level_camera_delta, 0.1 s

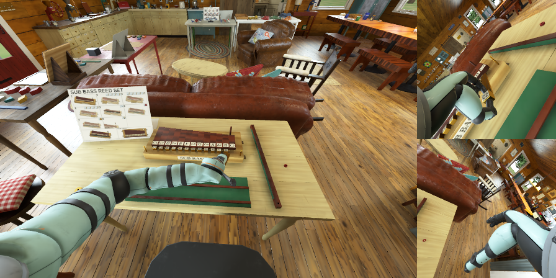R 476 141 321, 0 100 0, 53 0 85, 81, tips 13 -10 103, 18 89 104, 3 90 105. L 59 571 363, 5 99 15, -32 16 -94, 6, tips 14 -26 90, 15 -50 92, 6 -38 53. Base. Camera 1450, 0 73 69, 100 0 0

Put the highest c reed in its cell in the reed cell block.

R500500500 L527501494501481500494t501493497i501507497m500500501 B500500500
